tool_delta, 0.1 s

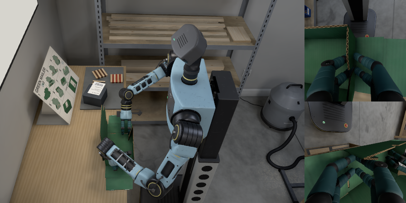R -68 1298 1048, 3 82 -57, 5 -57 -82, 0, tips 19 -6 131, 19 8 130, -19 6 130, -19 -7 130. L -81 1302 836, 28 94 19, 8 17 -98, 0, tips 19 2 130, 19 -12 131, -19 -9 130, -19 4 128. Base. Camera 1324, 4 70 71, 100 -6 0

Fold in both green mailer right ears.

R496468478500500500500t500502499i500497499m500497498r500503498 L500502507499502499500t500490495i500520490m500520491r500485493 B500500500
